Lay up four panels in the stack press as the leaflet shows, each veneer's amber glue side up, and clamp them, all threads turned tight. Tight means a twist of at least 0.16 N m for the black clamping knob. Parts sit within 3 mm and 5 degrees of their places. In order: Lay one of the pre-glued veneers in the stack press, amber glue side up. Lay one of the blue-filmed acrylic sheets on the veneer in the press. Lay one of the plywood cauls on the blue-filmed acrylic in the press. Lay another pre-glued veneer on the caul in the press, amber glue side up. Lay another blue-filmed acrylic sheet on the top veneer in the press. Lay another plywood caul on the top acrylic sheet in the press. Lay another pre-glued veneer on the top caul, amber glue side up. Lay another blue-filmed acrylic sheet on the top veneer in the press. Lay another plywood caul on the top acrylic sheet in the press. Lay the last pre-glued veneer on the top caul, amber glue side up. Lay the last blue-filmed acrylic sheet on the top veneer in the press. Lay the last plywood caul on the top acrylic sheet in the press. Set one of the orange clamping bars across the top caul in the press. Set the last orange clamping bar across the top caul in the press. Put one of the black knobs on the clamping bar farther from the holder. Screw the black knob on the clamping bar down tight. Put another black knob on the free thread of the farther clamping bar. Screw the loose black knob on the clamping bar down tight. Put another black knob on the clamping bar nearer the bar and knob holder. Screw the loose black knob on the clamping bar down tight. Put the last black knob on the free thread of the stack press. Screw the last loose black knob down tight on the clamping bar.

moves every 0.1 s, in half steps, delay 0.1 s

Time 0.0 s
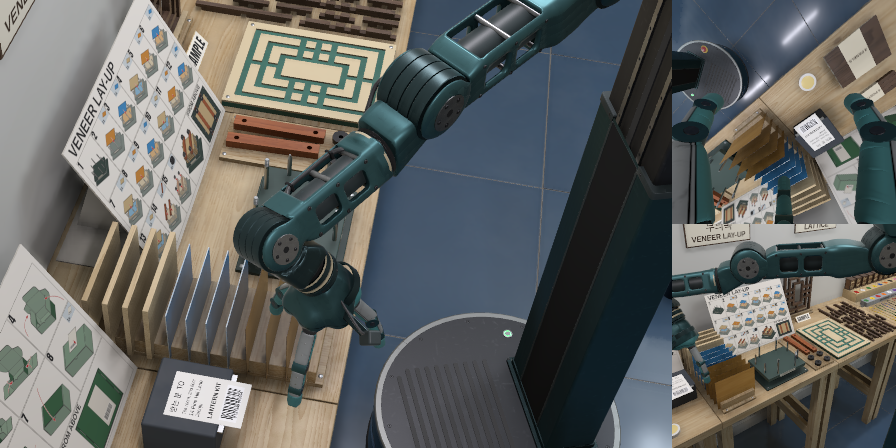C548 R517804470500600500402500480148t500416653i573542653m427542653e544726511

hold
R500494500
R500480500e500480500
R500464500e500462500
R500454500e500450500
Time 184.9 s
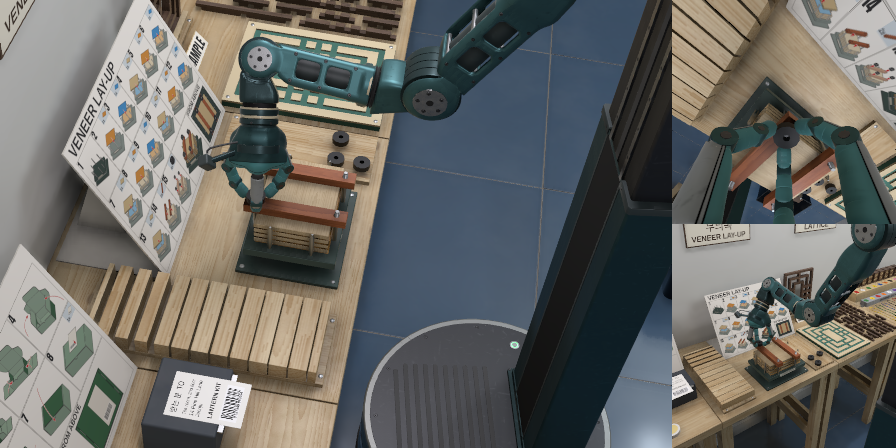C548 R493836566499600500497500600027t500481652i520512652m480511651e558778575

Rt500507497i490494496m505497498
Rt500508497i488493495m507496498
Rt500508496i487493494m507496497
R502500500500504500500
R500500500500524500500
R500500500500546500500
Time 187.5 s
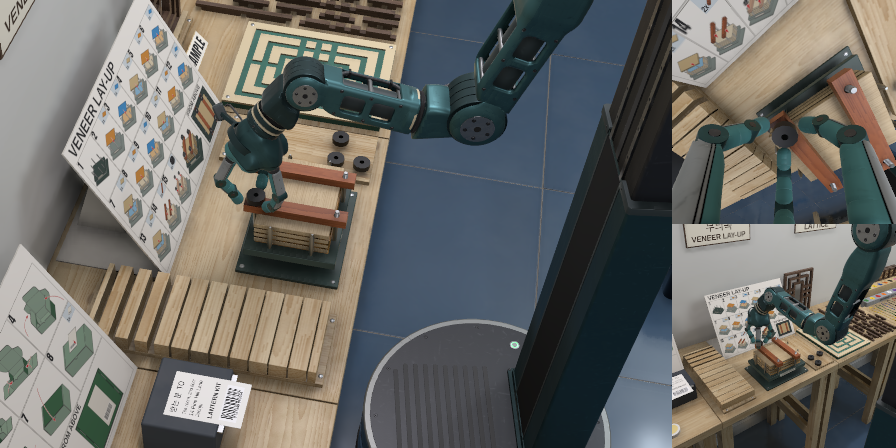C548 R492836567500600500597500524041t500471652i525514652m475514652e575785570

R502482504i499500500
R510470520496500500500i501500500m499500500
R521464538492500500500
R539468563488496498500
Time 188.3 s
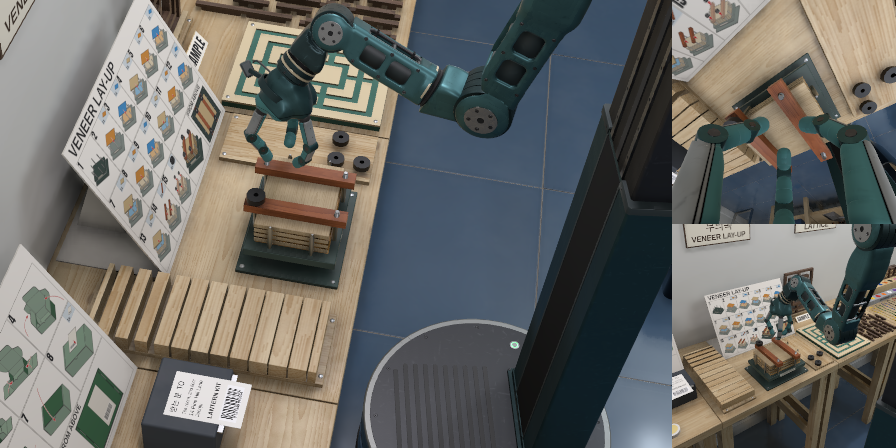C548 R506828587502599489595501530041t500471652i525514652m475515652e580786576

R588546584500474500500
R591556574506468502500
R591562566512464504500
R585564554514464506500
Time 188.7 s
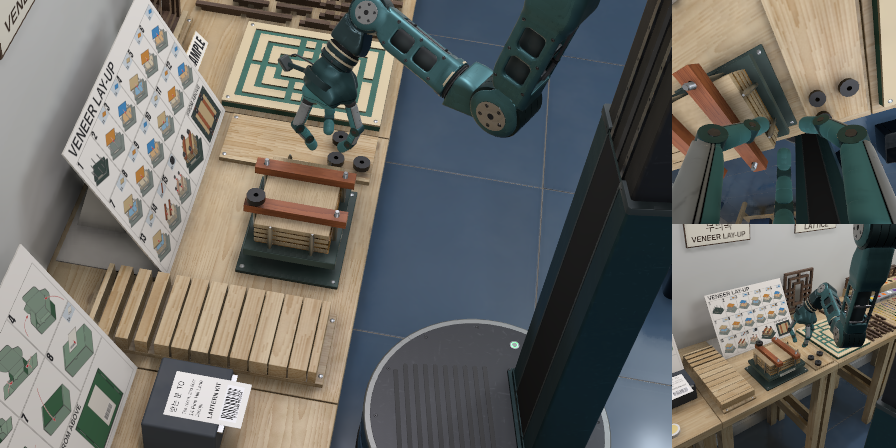C548 R524839605503599490587503549041t500471652i525514652m475515652e588787578

R571558541516466504500
R550544527514474504500
R532528515510482502500
R516514508
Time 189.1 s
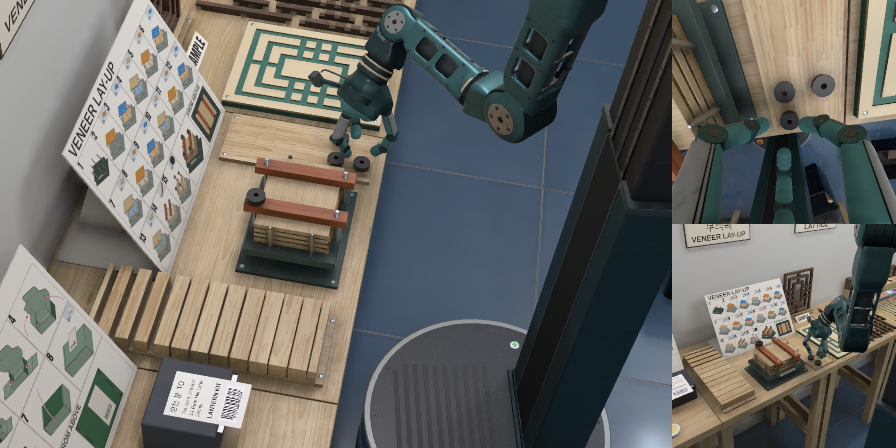C548 R538849613499600499575501566041t500471652i525515652m475515652e594788575

hold
R500500500
hold
hold
hold
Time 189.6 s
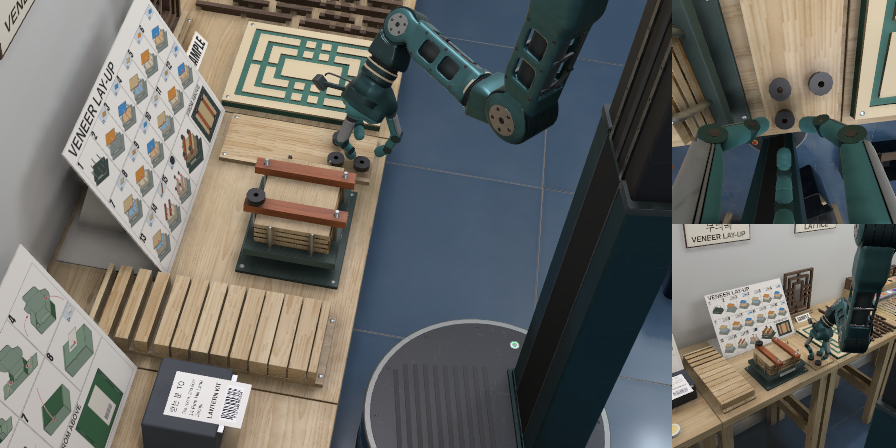C548 R539850614500600501573500568041t500471652i525515652m475515652e594788575

R500508500
R500516500
R498528502
R498536502
R498538500
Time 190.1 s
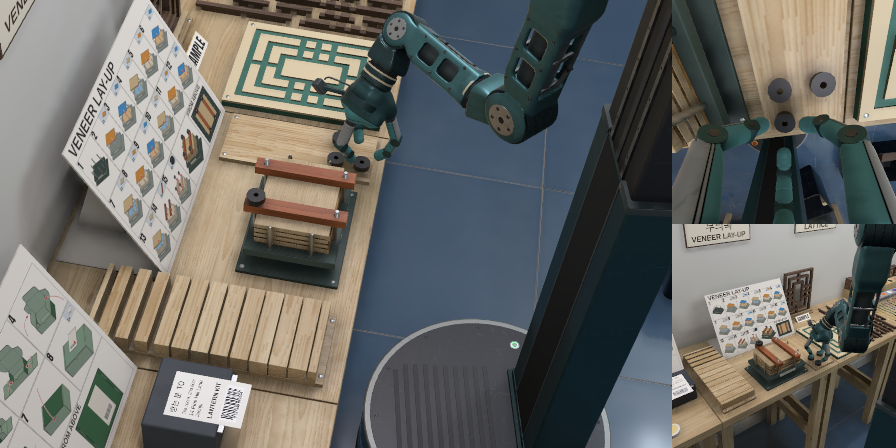C548 R539854614500600501573500568041t500471652i525515652m475515652e594788575

R500534500t500502500i499499500m502499500
R500524500t500504500i497498500m504498500
R500514500
R500506500t500504500i497498500m504498500
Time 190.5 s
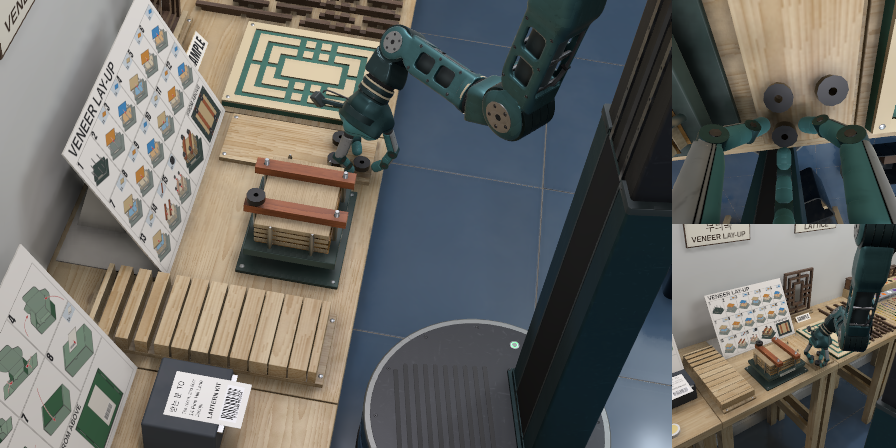C548 R539861614500600501573500568038t500473652i524514652m476514652e593788576

Rt500504500i497498500m504498500
Rt500504500i497498500m504498500
R500500500t500504500i497498500m504498500
Rt500499500i496498500m501500500
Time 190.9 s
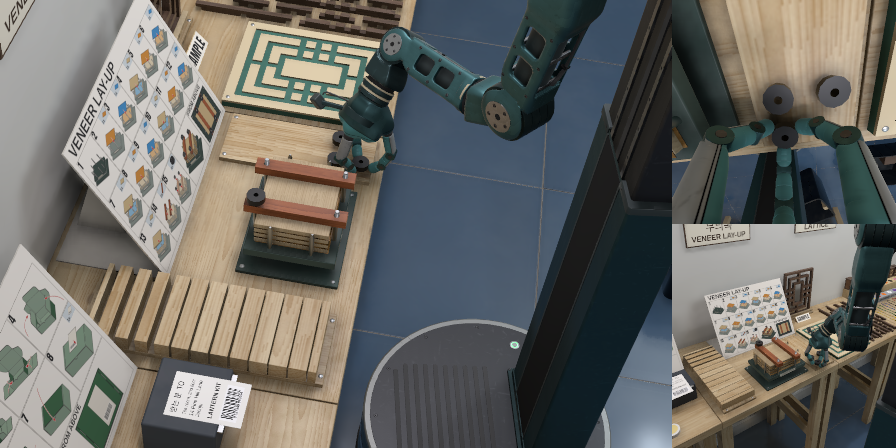C548 R539862614500600501573500568029t500478652i521512652m480511652e593788576

Rt500503499i495497498m506497498
Rt500509496i489494495m512493494
R500490500t500511495i487493493m514492492
R500476496498500500500t500508497i490494495m511494495
R494452486496498502500m510494495
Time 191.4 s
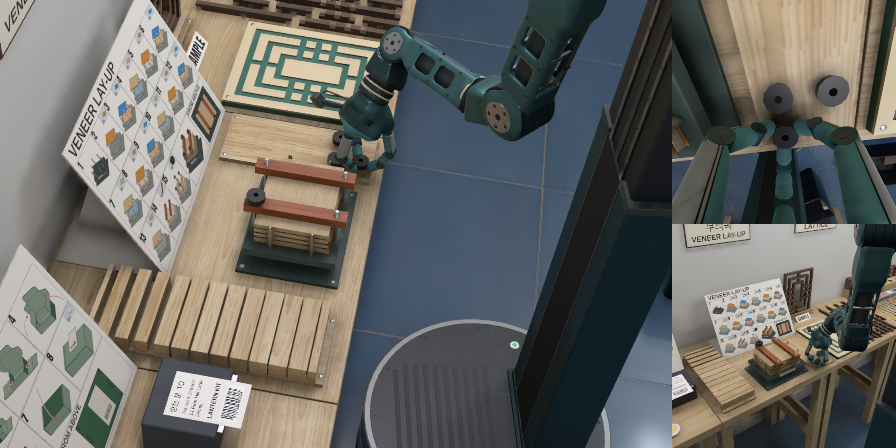C548 R539860614500600501573500568025t500480651i519511652m482510652e593788576

R488432474494496504500
R483414454490492504500t500508497
R477408436488488506500t500509496i488493494m512493494
R472412415488480506500t500510496i486492493m514492493
